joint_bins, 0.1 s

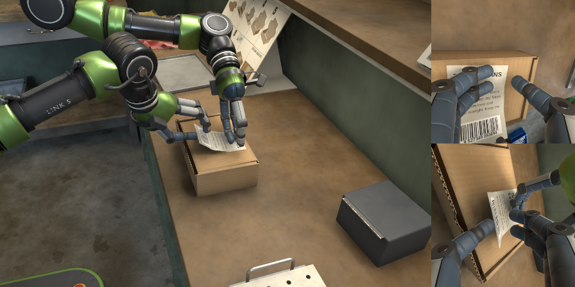R joints -22 1 101 8 -89 22, 560 -26 112, 75 17 -64, 66 -13 74, 18, tips 0 -19 146, 12 16 146, -12 16 147. L joints -11 32 50 65 -74 85, 646 -46 89, 5 -40 -91, -1 -92 40, 22, tips 0 19 146, 12 -21 147, -12 -20 147. Torso joints 757. Base. Camera 436 -660 554, 20 78 -60, 97 -25 0

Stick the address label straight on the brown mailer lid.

128 127 129 128 128 128 36 128 128 128 128 128 128 128 128 128 128 128 128 128 128 128 61 128 128 128 128 129 128 128 128 128 128 128 128 128
